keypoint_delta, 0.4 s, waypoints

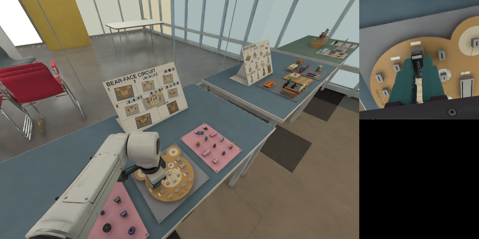R -91 534 237, 0 100 0, -63 0 78, 14. Base. Camera 585, 0 67 74, 100 0 0

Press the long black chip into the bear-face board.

R500509500492499510508499489 B500500500
